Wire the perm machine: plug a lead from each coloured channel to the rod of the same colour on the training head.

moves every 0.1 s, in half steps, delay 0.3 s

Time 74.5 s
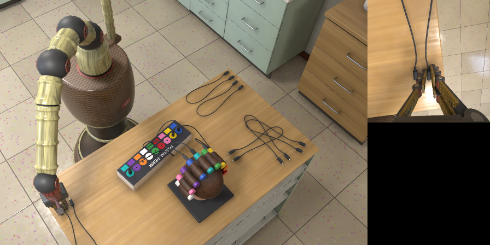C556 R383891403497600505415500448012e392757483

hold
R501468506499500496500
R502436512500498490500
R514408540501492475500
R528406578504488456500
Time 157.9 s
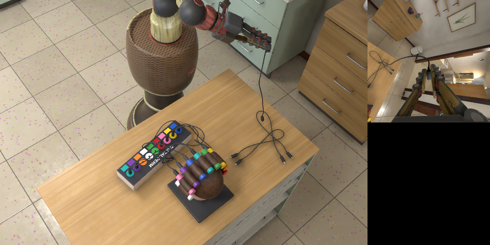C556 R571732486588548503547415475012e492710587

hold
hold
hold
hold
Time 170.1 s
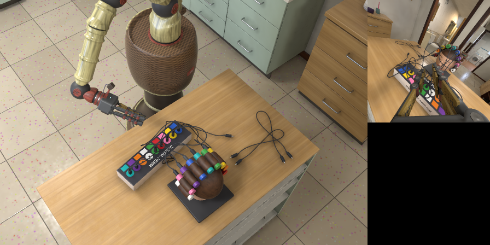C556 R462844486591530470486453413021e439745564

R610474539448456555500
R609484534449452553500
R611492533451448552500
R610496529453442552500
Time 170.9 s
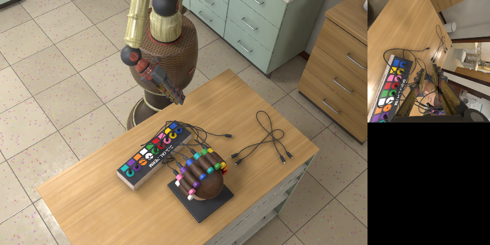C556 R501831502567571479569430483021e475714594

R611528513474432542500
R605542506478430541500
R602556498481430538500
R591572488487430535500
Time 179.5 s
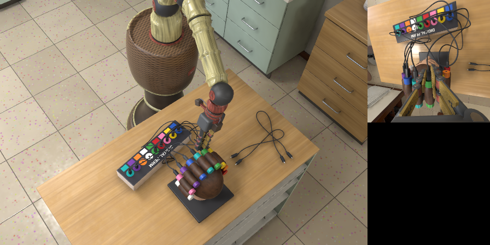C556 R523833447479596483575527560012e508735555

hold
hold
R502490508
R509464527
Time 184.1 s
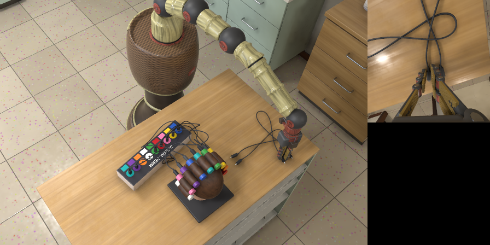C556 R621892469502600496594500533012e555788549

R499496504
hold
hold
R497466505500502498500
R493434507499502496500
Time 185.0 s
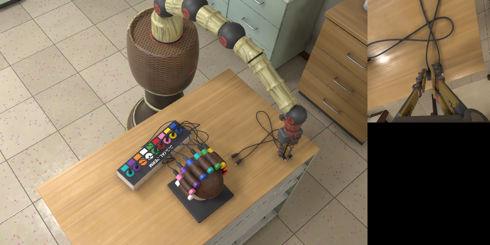C556 R621884470504600495595498532012e554781550

R441378540508516478500
R441376542511516475500
R439376543513518473500
R438376545513518471500
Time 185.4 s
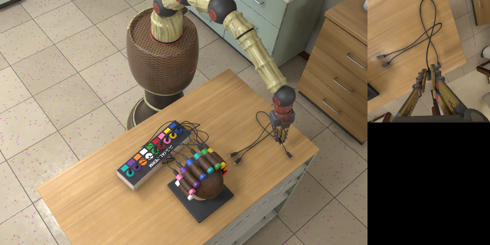C556 R612862476514599496596487525012e542755557

R438376545515520471500
R438376545517520470500
R439374543518518470500
R441376542518516470500
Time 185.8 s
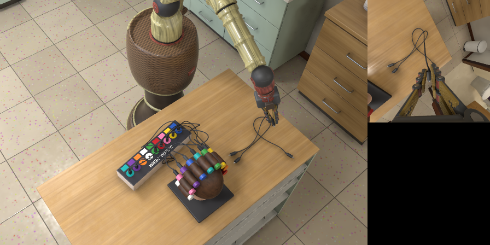C556 R599835485535594499593465510012e525733568

R442374538520516469500
R444372536520516469500
R445368533522516469500
R449366531523514471500
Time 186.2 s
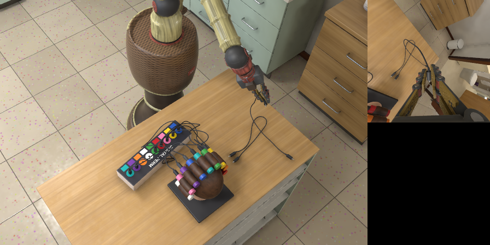C556 R586811493554584503584446493012e509719580

R453362521521512471500
R460360514521512473500
R468358504522510475500
R475356499520508476500
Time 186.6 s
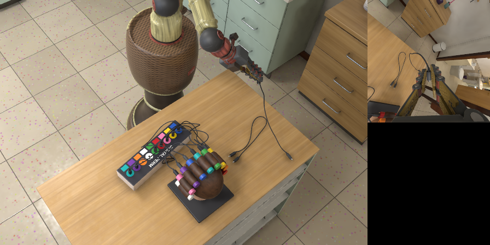C556 R577788499569572506571433477012e497711592

R480356490518506478500
R483358485517506480500
R487382488511504486500
R492416491508502488500
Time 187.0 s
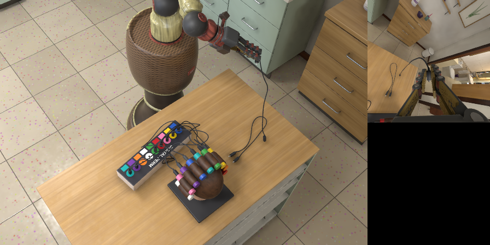C556 R569756500582556509555426461012e492708596

R498452498
hold
hold
hold
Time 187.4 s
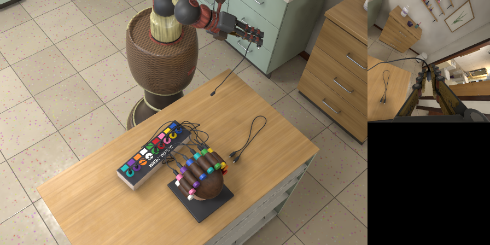C556 R567736497587548511547425454012e491707593

hold
hold
hold
hold
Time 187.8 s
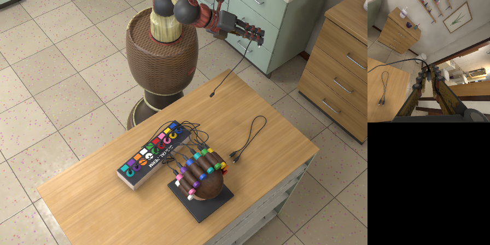C556 R567735497587547511547425454012e491707593

hold
R499496504
hold
hold
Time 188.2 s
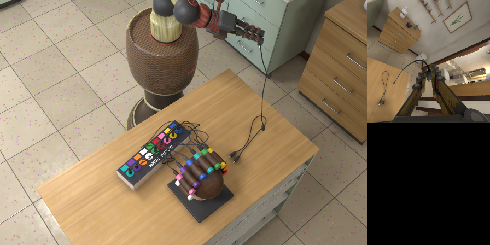C556 R567735497587547511547425454012e491707593

hold
hold
hold
hold
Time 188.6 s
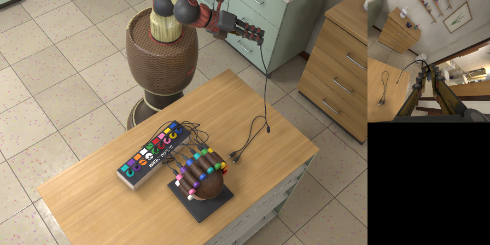C556 R567735497587547511547425454012e491707593

hold
hold
hold
hold
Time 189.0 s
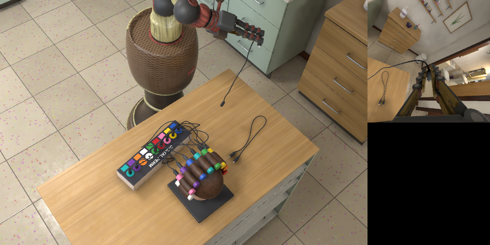C556 R567735497587547511547425454012e491707593

hold
hold
hold
hold
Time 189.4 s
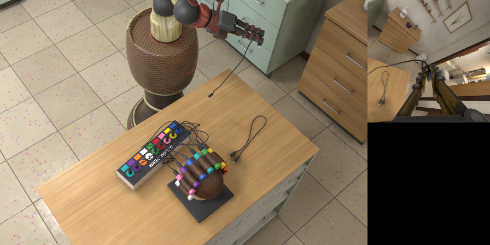C556 R567735497587547511547425454012e491707593

hold
hold
hold
R490524500
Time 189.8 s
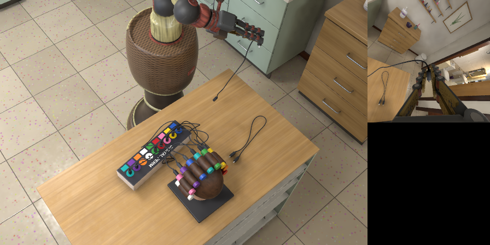C556 R567735497587547511547425454012e491707593

R479558498500502500500
R458594494504502499500
R437610492506504501500
R408606490511506504500
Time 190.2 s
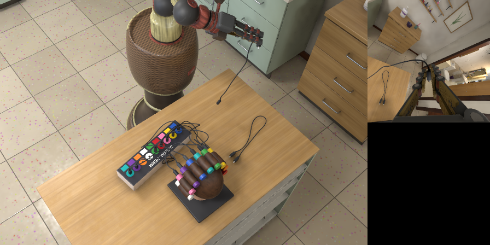C556 R566738496587547511547425454012e490707593

R388586492515508505500
R373566495519510504500
R367558498524510506500
R365550496525512505500
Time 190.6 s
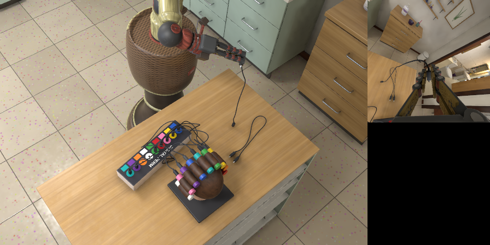C556 R551760494588547510545427448012e487709591

R364552492525514505500
R369560487527516503500
R375572486527518501500
R384582480528522497500
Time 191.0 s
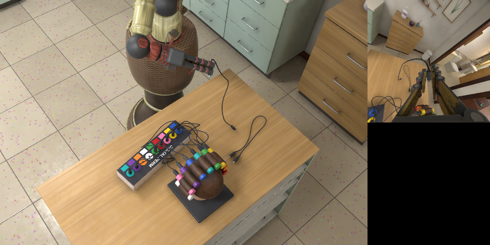C556 R528770493588547511542436435012e479712586

R391590477527524493500
R401600473526526489500
R409606471526530487500
R417612470525530483500
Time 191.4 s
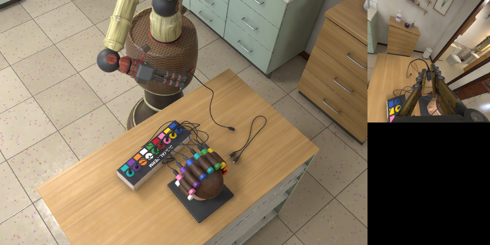C556 R499787489590543507530451418012e469717578

R422614468525530481500
R428620465524530479500
R433622462522530479500
R438624463522528477500
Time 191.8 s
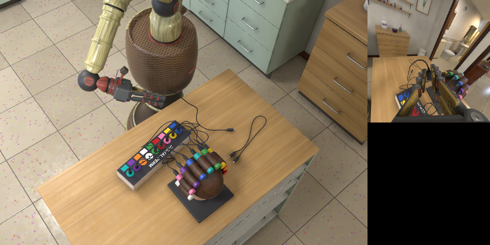C556 R481809482594533496508465407012e456729568

R442624463520526478500
R446628462520522478500
R455628460517520480500
R482628459515518481500
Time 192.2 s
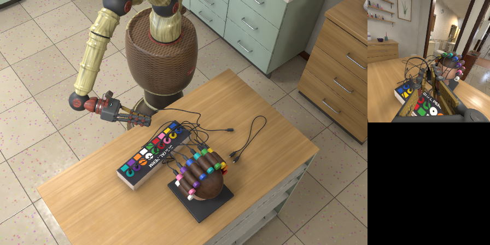C556 R467834475597519482486481403012e442748556

R513620461513516483500
R535590471508510490500
R541554482504506497500
R527520493
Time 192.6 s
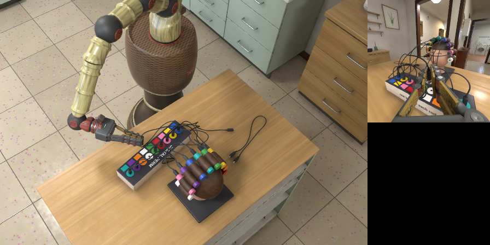C556 R460861466596508473473496404012e432773546

R512504500
hold
hold
hold
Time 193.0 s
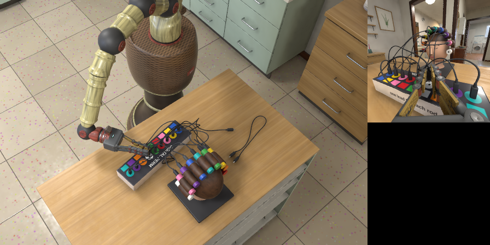C556 R467871463595506469469499405012e434785541

R500496502
R502496502
hold
hold
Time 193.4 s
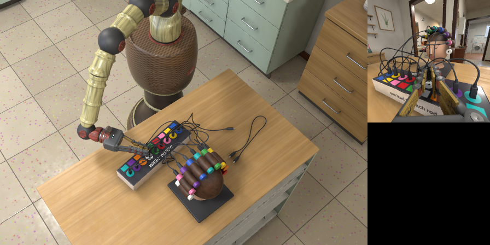C556 R467871462595506469469499405012e434785541

R500496502
hold
hold
R498502502
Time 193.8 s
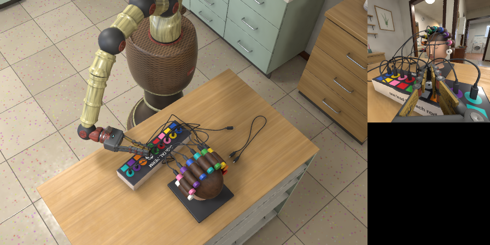C556 R467871462595506469469499405012e434785541

R499508504
R499512504
R499512504
R498510502
R500510502
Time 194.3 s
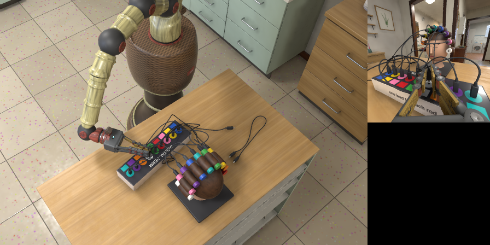C556 R467873462595506469469499405012e434786541

R500512502
R500512502
R500512502
hold
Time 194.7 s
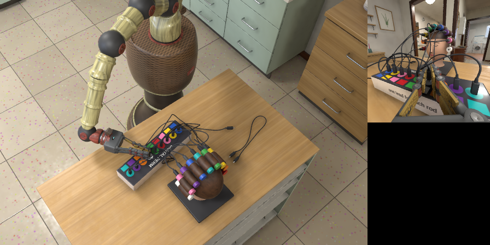C556 R467875462595506470470499405012e434788540

R500506502
R500496502
hold
hold
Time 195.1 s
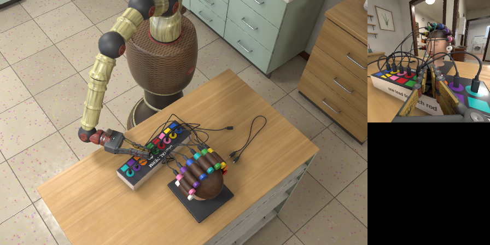C556 R467876462595505469469499405012e433790540

hold
R500496502498500500510
R500496502498500500509
hold
hold
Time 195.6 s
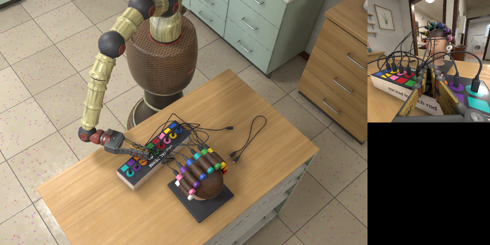C556 R467876462595506469469499405012e434789540

hold
hold
hold
hold
R493494507
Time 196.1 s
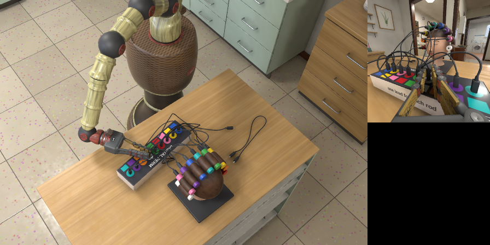C556 R467876462595506469469499405020e434789540

R467478519498500502500
R439456532494500509500
R429428555484496522500
R443410572474492534500
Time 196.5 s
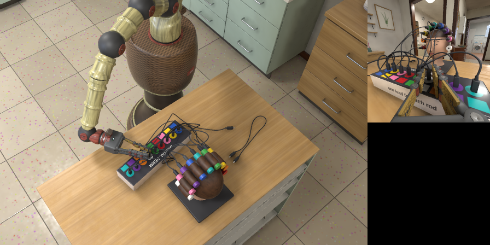C556 R466876463595506469469499405021e433789540

R467400582464482546500
R494404583460470553500
R531414575454454556500
R564428565450442557500
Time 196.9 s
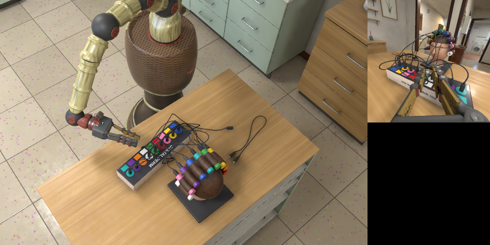C556 R455865472594516470472486405021e429773549

R586444554448430555500
R593454547447424553500
R594464541449416549500
R593468537448412545500
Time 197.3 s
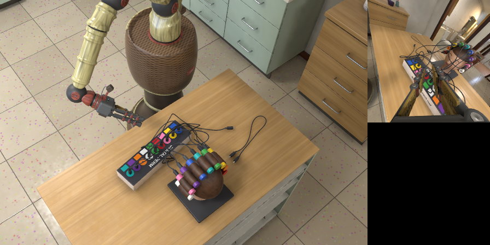C556 R461846488587547487515448416021e440746562

R594472532451410540500
R594474530452408536503
R593476526454406534500
R593476526455404529500
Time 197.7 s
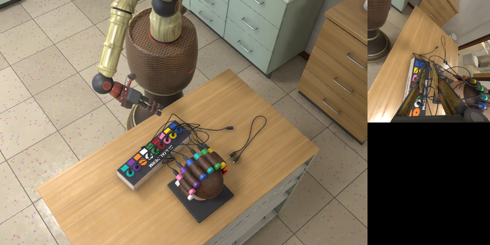C556 R478841495570571508566439456021e460730569

R593476526458402527500
R595476526462402524500
R599476527463404522500
R604476528467404519500
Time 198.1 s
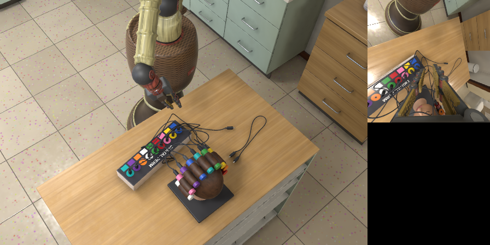C556 R499836501537591519584458536024e479721577

R608474532469406516500
R608474532472412514500
R589478529480432510500
R562484524487452505500
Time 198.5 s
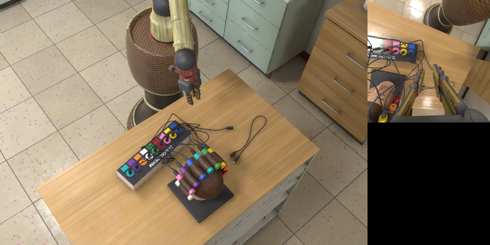C556 R520832506511599511543485589024e492716588

R531490514492476502500
hold
hold
hold
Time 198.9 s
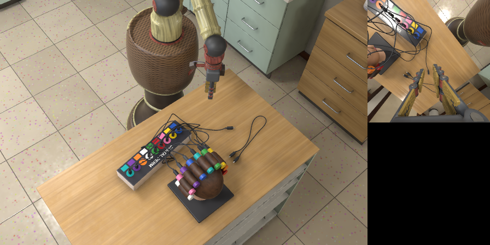C556 R537829511501600500500500600024e499713597

hold
hold
hold
R497496505
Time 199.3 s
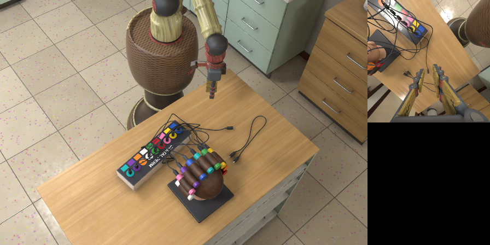C556 R537829511502600500499500600024e499713598

hold
hold
hold
hold
B499496500
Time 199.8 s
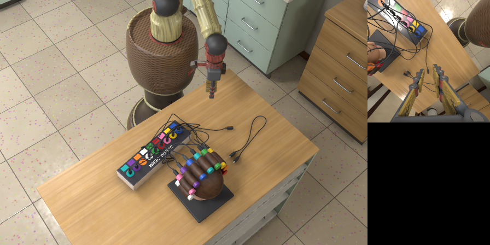C556 R537829511502600500500500600024e499713598

B497489500
B494480500
R493498497 B492471500
B490463500
B488457500
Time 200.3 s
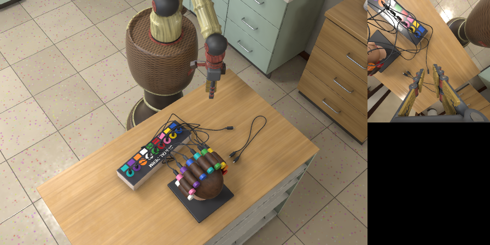C556 R536829511501600500500500600024e497713597

B486452500
B485448500
B485445500
B484443500
